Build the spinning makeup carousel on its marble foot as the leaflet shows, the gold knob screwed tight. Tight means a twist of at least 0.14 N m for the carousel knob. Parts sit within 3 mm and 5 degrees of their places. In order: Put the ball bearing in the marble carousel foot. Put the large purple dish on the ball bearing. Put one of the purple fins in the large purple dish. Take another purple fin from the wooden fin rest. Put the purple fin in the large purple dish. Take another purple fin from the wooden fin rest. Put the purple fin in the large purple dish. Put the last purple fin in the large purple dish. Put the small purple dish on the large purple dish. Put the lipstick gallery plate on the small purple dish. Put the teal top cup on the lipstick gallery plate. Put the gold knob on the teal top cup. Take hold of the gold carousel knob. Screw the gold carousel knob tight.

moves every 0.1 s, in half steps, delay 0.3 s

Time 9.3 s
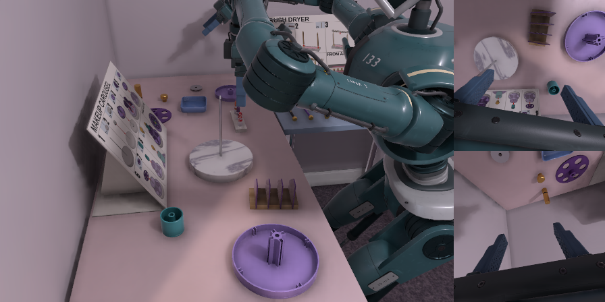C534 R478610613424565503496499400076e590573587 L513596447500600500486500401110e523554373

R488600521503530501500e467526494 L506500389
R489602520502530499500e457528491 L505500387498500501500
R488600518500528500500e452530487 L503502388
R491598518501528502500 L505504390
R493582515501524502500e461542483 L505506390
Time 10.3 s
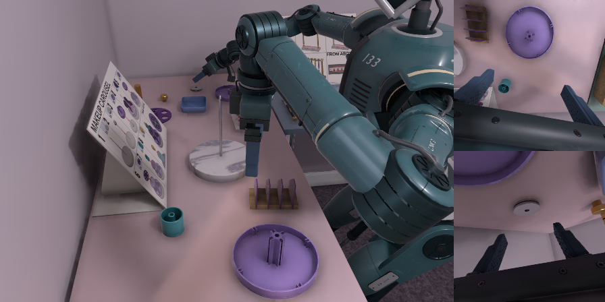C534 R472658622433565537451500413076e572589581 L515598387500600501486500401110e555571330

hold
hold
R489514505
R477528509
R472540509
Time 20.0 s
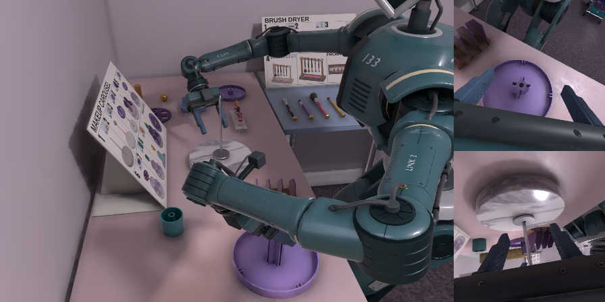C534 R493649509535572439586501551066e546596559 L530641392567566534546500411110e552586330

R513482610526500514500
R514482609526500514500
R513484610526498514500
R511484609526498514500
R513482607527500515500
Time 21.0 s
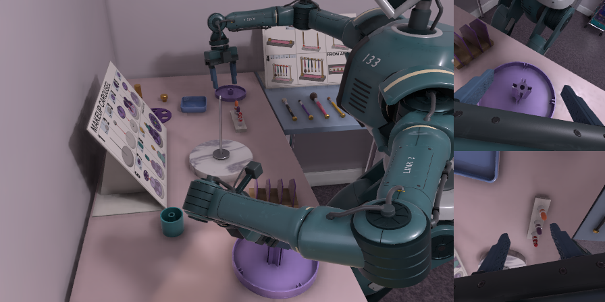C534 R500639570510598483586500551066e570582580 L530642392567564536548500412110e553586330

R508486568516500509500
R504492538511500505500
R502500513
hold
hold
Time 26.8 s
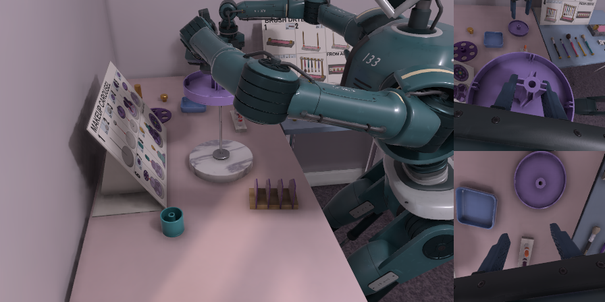C534 R503635591500600500586500550066e577579584 L498598492519564574597500475038e517562382

L500518500
L500518500
L500516500
L500514500
hold
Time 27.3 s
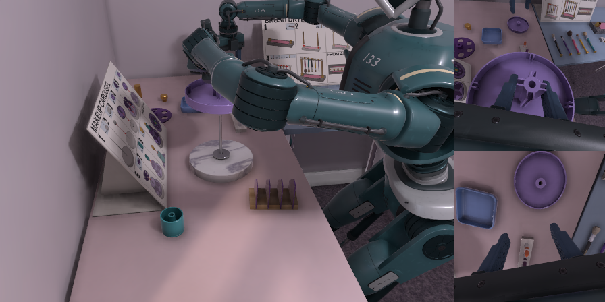C534 R503635591500600500586500550066e577579584 L498603492519564574597500475038e517565382

hold
hold
hold
L500524500
L500552500
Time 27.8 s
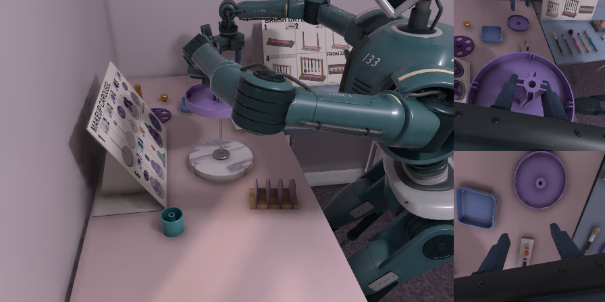C534 R503635591500600500586500550066e577579584 L498605492519564574597500475038e517565382

L500572500
L499578498e494536502
L502582499e496538501
L500584500e495540506
L500584500e496544505
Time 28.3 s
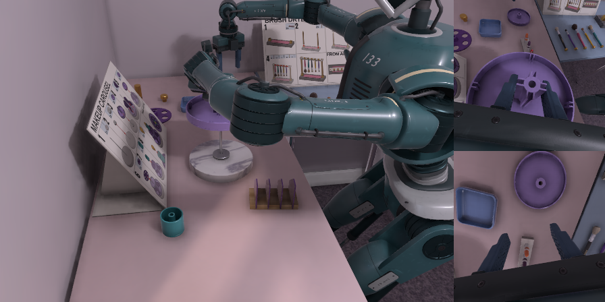C534 R503635591500600500586500550066e577579584 L498620492519564574597500475038e515573382

L499582498
L500574500
L500566500
L500550500
L499532498
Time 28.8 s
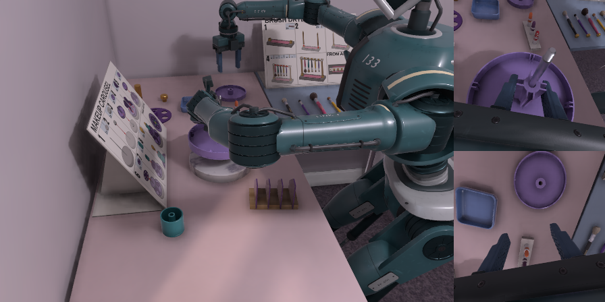C534 R503635591500600500586500550066e577580584 L498642492519564574597500475038e514585384

hold
L501504497
hold
hold
L500506500500500500510
hold
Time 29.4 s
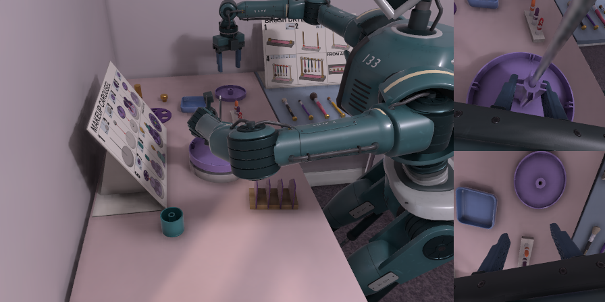C534 R503635591500600500586500550066e577580584 L498650492519564574597500475038e514590385

hold
hold
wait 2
L499496496
L494478477
L489460456498500501500
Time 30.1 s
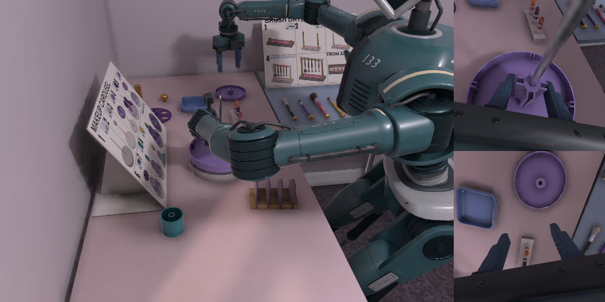C534 R503635591500600500586500550066e577580584 L499650492519564574597500475048e514591385

L495448440494498502500
L507450432485498503500
L544474433464494508500e516384477
L579500438442490511500
L593512438431488513500
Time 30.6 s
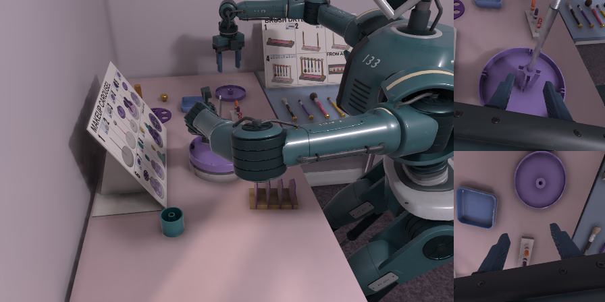C534 R503635591500600500586500550066e577580584 L498640480517568571597500476048e517581374

L596516434429486513500
L595516430426486509500
L594516428427486507500
L597514429427486507500e552436632
L595512433429486505500e549464631
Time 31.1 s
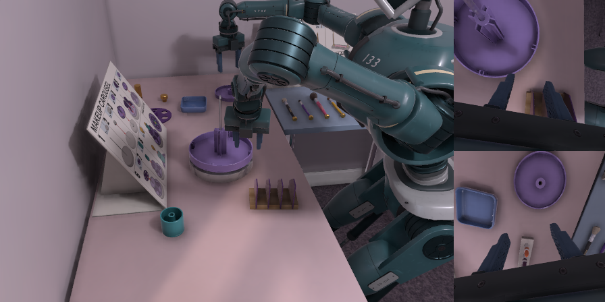C534 R503635591500600500586500550066e577580584 L522642462503598520599500488048e526541392

L584510442439488503500e536490609
L564508456454492500500e514512573
L535504476476496500500e500514536
L511502495492500498500
L502500499
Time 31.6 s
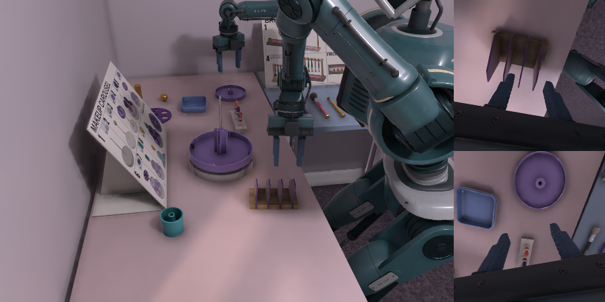C534 R503635591500600500586500550066e577579584 L545645445500593463600500500048e536533422

hold
L500500500500500500474
hold
hold
hold
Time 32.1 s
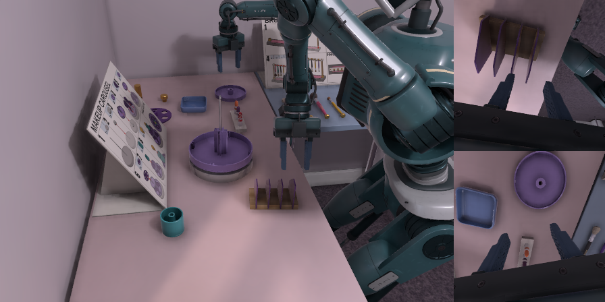C534 R503635591500600500586500550066e577579584 L546645444500591459600500500041e536534423

hold
hold
L500504500
L498520497e486520500
L497540495500502500500e470540502
L498554497e458558502
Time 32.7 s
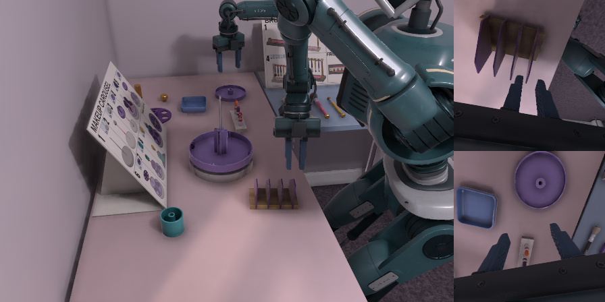C534 R503635591500600500586500550066e577579584 L546645444500591459600500500022e535534423

L499558498e456568503
L500552500e463562499
L498540501e473548496
L500522500e485526496
hold
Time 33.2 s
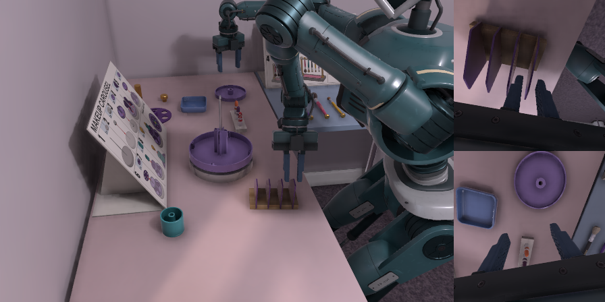C534 R503635591500600500586500550066e577580584 L546657444500591459600500499022e525549424

hold
hold
L500500500500500500478
hold
hold
hold
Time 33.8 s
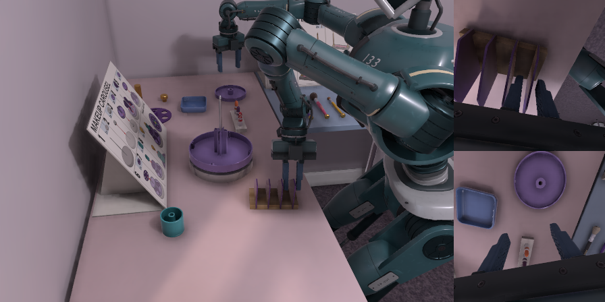C534 R503635591500600500586500550066e577580584 L546661444500591459600500499022e524553423

hold
hold
R500490500 L500488500
R500472500 L500468500
R500452500 L498444504500492500500
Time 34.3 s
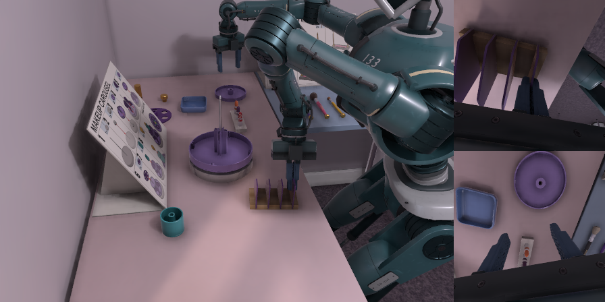C534 R503635591500600500586500550066e577580584 L546661444500591459600500499002e524553423

R498436501 L497422509500476500500
R498436501 L494422519500456500500
R500448500 L492440530500438500500
R500468500 L489458537499426498500
R498488501 L489472537499424498500
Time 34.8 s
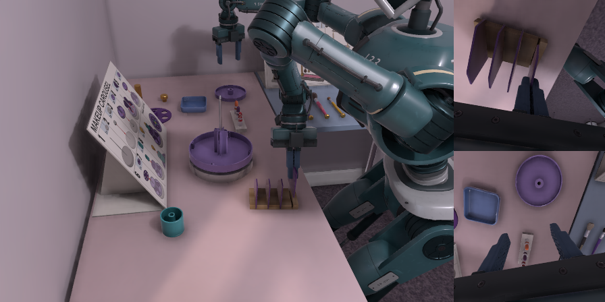C534 R503624591500600500586500550066e577576583 L545647445505591460599500512002e526544414

L489478537500424500500e500494486
L487480538500426500500e503490486
L486480539501426502500
L484480540501426502500
L485480542502424499500
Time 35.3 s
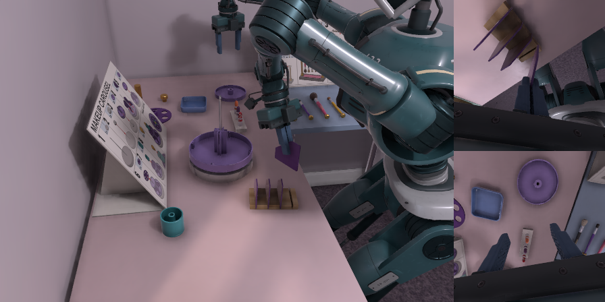C534 R503618591500600500586500551066e576575583 L542637455530591472568500573002e525542409

L482480541502424499500
L482480541500424500500
L482480541500426500500
L479480541500426500500
L478480539500426500500
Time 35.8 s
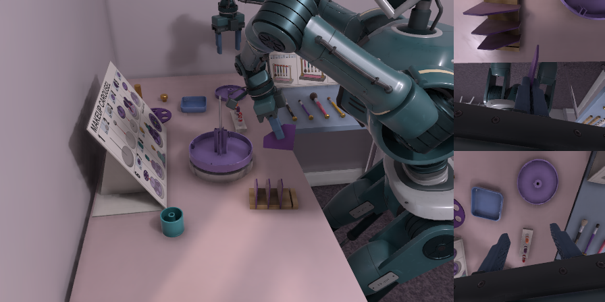C534 R503618591500600500586500551066e576575583 L537632467541591499502500600002e527539405

L479482536500432500500
L483484531500442500500
L489490520500462500500
L496496508500484500500
hold
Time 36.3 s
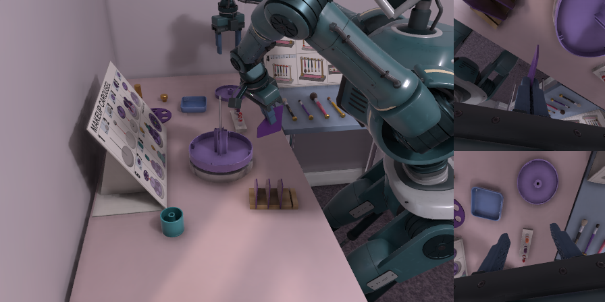C534 R503618591500600500586500551066e576575583 L532627477532591525438500579002e532532405

hold
B500500501
B500498508
B500493520
B500488535
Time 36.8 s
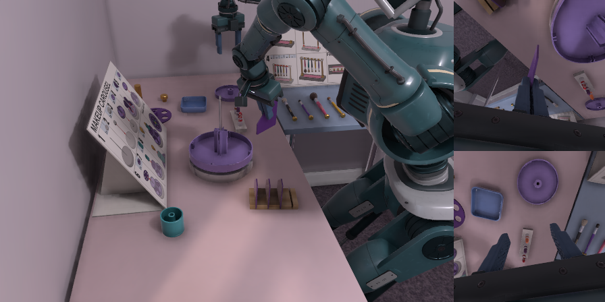C534 R503618591500600500586500551066e576575583 L531626479529591528429500571002e533531405

B500484548
B500481558
B501478565
B501476570
B502476572
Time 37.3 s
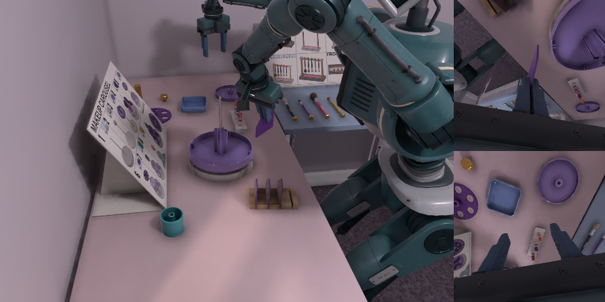C534 R484618581500600500578500563066e558575583 L528626474524591532420500560002e542531401

B502477570
B501478566
B500481558
B500485547
B501489534
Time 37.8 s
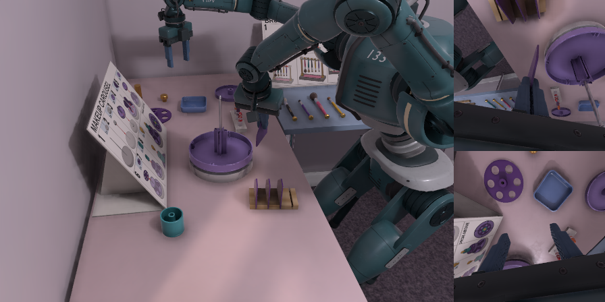C534 R455618556500600500559500581066e526575578 L526626464515591538407500537002e558531397

B500493520
hold
hold
hold
hold
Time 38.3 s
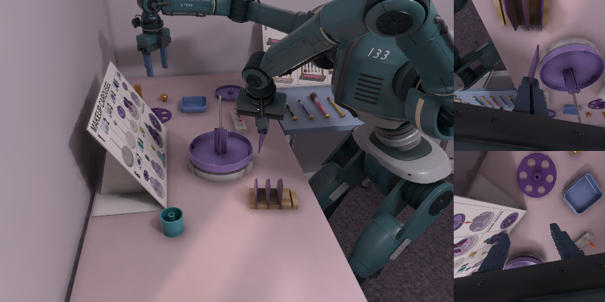C534 R445618543500600500549500587066e513575573 L526626460511591539403500526002e565531397

hold
L472498512
L442498525
L420500535
L407500542
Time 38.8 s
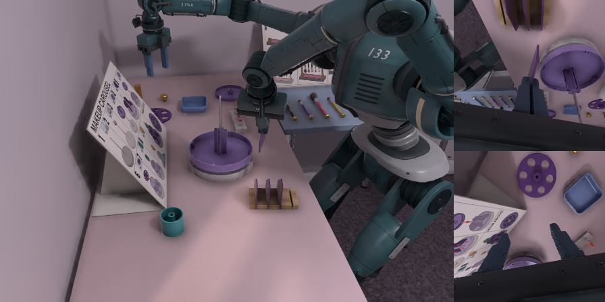C534 R445618543500600500549500587066e513575573 L523625461511591539403500526002e564532398

L403506542e445568540
L407512542e444584531
L434512538e458572527
L462508536e474550525
L484504523
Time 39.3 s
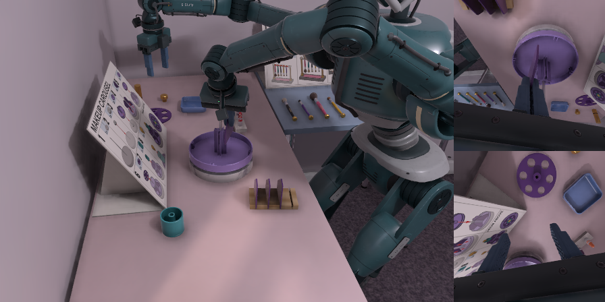C534 R445618543500600500549500587066e513575573 L499627472512591539404501527002e550548409

L496502508
hold
hold
L501514502e495512496
L501530502498500501500e491524494
L501534502e491524494
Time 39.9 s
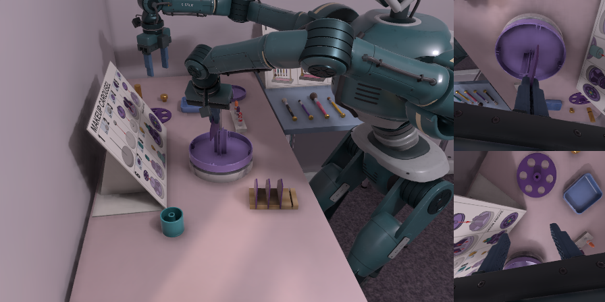C534 R445618543500600500549500587066e513575573 L494628477511591539403500526002e546555413

L500532500
L500542500
L499556503502500499500
L499554503e489546495
L499544503e493542493
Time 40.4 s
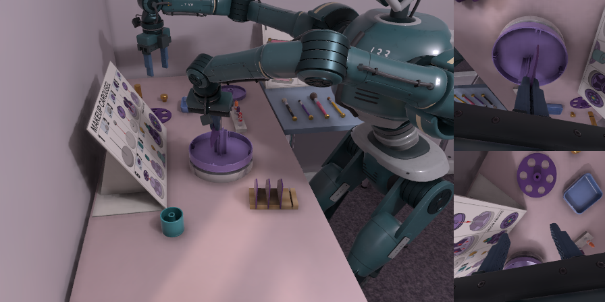C534 R445618543500600500549500587066e513574573 L494636477510592538403500526002e544561412

L501532502e496524498
L501528502
L500530500
L499528498498500501500e496524498
L499518498e498520494
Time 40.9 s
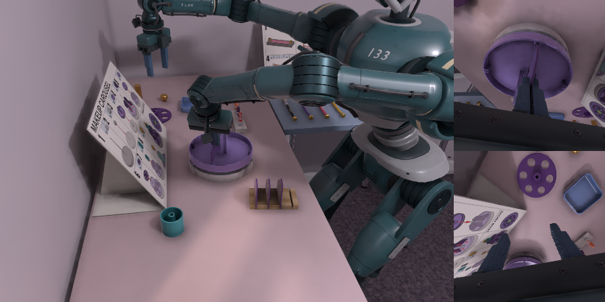C534 R445618543500600500549500587066e513575573 L494648478511591539403500526002e542570411

Le501508494
hold
hold
L500502500497500499520
hold
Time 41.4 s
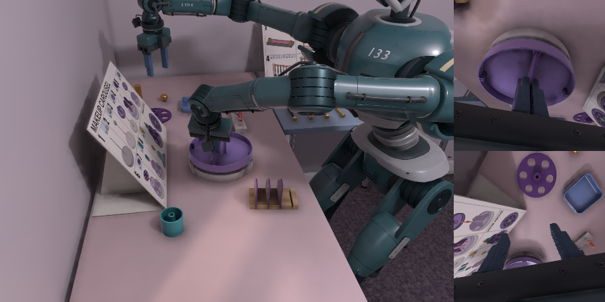C534 R445618543500600500549500587066e513575573 L494652478510591539404500526002e542574411

hold
hold
hold
hold
L500496500
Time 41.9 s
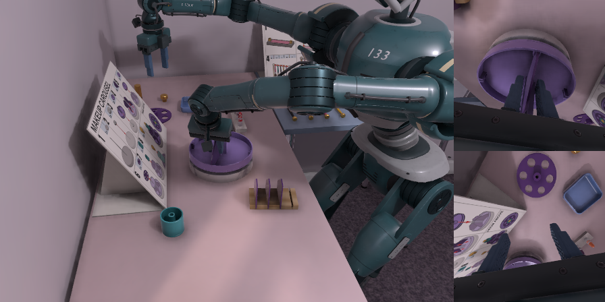C534 R445618543500600500549500587066e513575573 L494653478511592538404500526022e542574411

L499472496
L500444493
L505422487498498501500
L518416480492496503500
L551448472473492506500
L583492462455486509500
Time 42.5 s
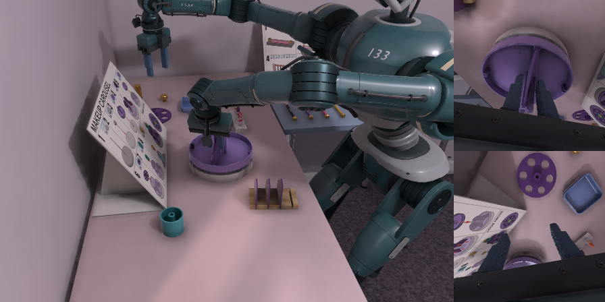C534 R445618543500600500549500587066e513575573 L494644477510592538403500526022e543567409

L590518443448484509500
L579526421445482509500e534428539
L560532403446482506500e519462528
L544536397449484503500e503494512
L527532409458486502500e493510505
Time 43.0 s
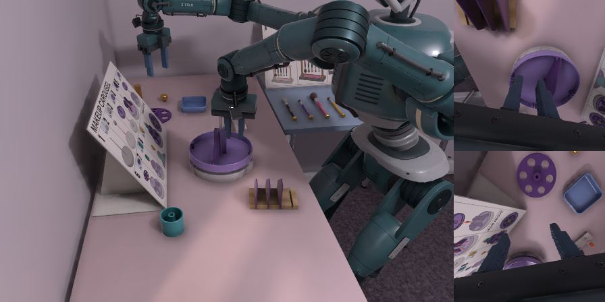C534 R445618543500600500549500587066e513575573 L512638465500600505401500515022e553541413

L513524430470490502500e489516498
L506514462483496500500e491514497
L503506486
L499500498
hold
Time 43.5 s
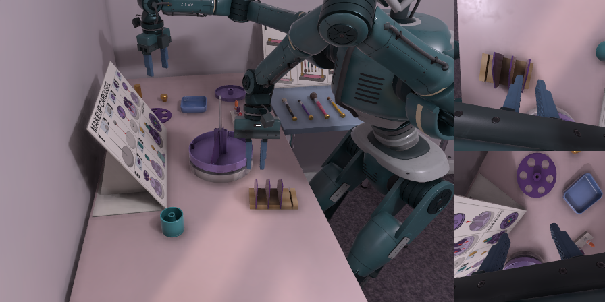C534 R445618543500600500549500587066e513575573 L521645442499594467400500502022e552542414

L500504500
L501522502e488520496
L504542502500498500500e479540490
L501546502e477548487
L500538500e481544486
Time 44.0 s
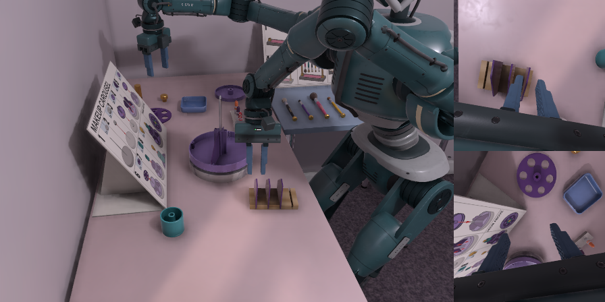C534 R445618543500600500549500587066e513574573 L521648441499594466400500502022e551544414

L500522500e489526491
Le496510498
hold
hold
L500500500500500500478
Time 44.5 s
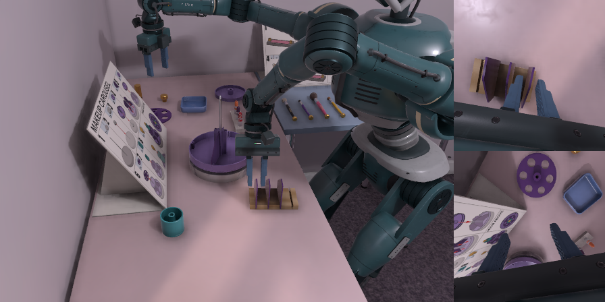C534 R445618543500600500549500587066e513575573 L521656442500594466400500501022e547553411

hold
hold
hold
L500496500
L500480500
L500458500
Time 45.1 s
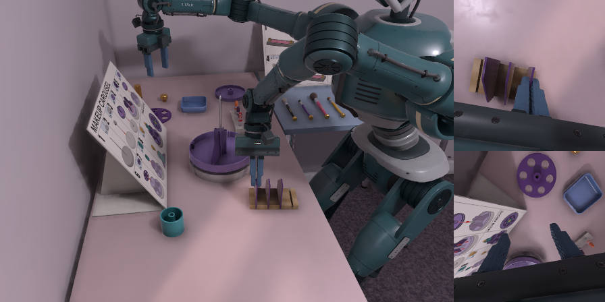C534 R445618543500600500549500587066e513575573 L521656442500594466400500501002e547553411

L499432503498504501500
L498414508500512500500
L493416525500534500500
L488434542499556498500
L484446555499568498500
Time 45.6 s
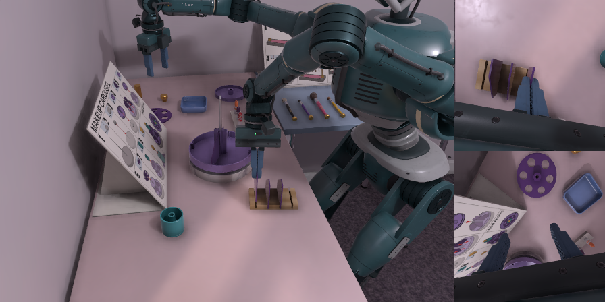C534 R445618543500600500549500587066e513575573 L521644442498594466400500504002e552544409

L485458559500570500500
L483464560501574502500
L484468562500574500500
L486472561500572500500
L486478561500574500500
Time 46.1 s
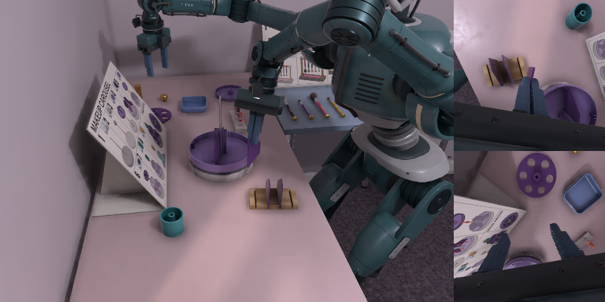C534 R445618543500600500549500587066e513575573 L518628455481594472418500557002e555539411

L486482561500574500500
L487486562500572500500
L489492561500572500500
L487496560500572500500
L479506551500556500500
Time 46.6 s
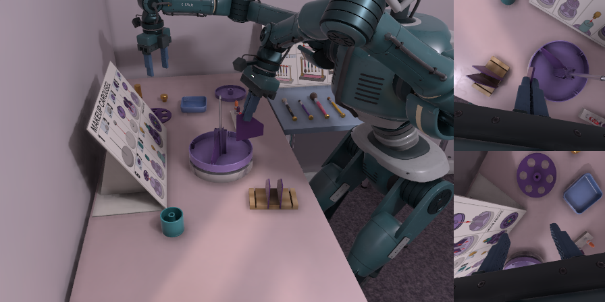C534 R445618543500600500549500587066e513575573 L514621472467594491475501597002e553542411

L473514538503538501500
L480510521501520502500
hold
L500500500500500500500
hold
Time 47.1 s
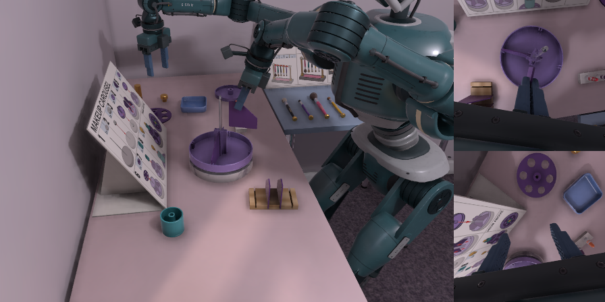C534 R445618543500600500549500587066e513575573 L508622486467594509525500597002e549549412

L499502498
L497514502
L493524505
L493526505
L497524502502500499500
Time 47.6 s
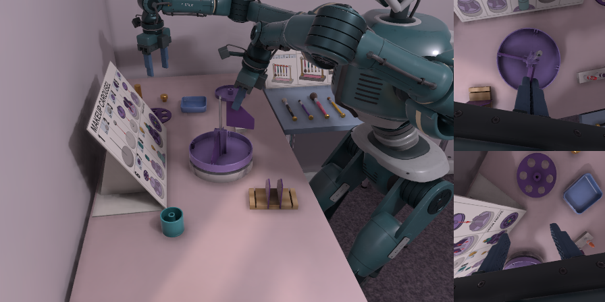C534 R445618543500600500549500587066e513575573 L508623486467594509526500596002e549550413

L500532500
L500544500e494512509
L498548501499500503500
L497546499
L497538499
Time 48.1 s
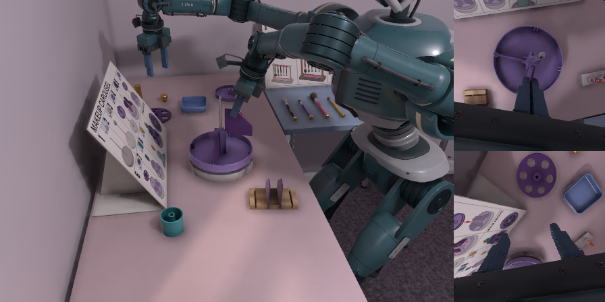C534 R445618543500600500549500587066e513575573 L507631487468594509526499596002e547554415

L498530501
L498524501
L500524500
L500526500
L500524500501500497500
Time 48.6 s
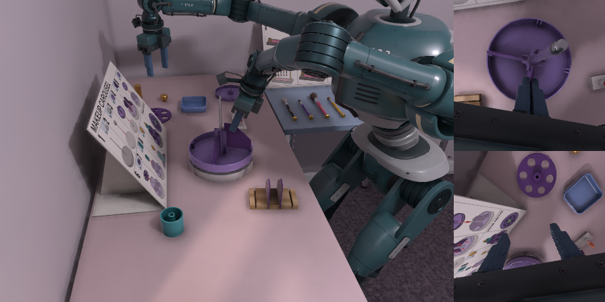C534 R445618543500600500549500587066e513575573 L506642487467594509526500596002e545558417

L502514499
L502504499
hold
hold
L499502496500512500500
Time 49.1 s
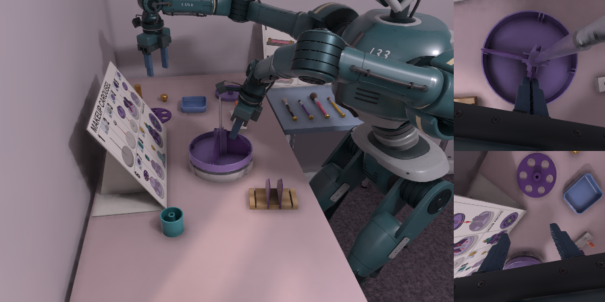C534 R445618543500600500549500587066e513575573 L506647487467594509526499597002e544560417

L497500492500524500500
L498500489499530498500
L495500489499534498500
L494500487500540500500
L491502487500542500500
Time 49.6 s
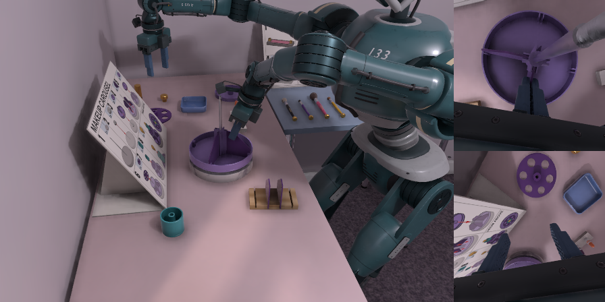C534 R445618543500600500549500587066e513575573 L506647486469594514540499592002e544561414

L491502487500544500500
L489502488500548500500
L488502489500550500500
L488502489500550500500
L486502490498550501500
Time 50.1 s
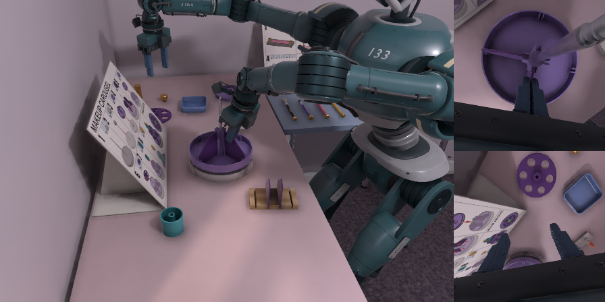C534 R445618543500600500549500587066e513575573 L504647482478594525574499568002e544567404

L484502491498550501500
L483502492500550500500
L484502494500548500500
L485502496498546501500
L486502497498544501500
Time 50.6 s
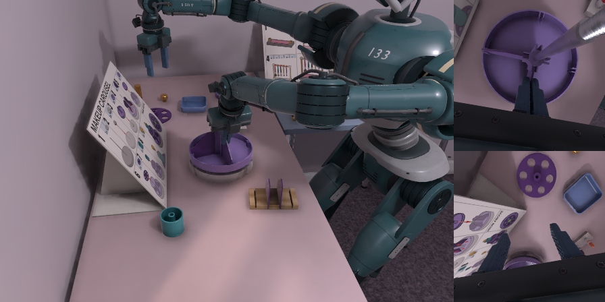C534 R445618543500600500549500587066e513575573 L500647480492594533597499526002e544576400

L486502497498540501500
L487502499498538501500
L487502499498532501500
L490502500498526501500
L494502499498514501500
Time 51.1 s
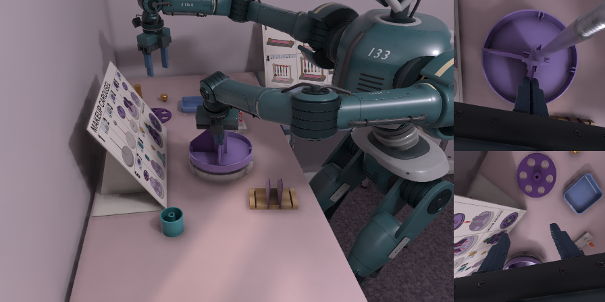C534 R445618543500600500549500587066e513575573 L496647480505594534599500486002e542583405

hold
hold
L499502498500500500520
hold
L497500499498500501500
hold
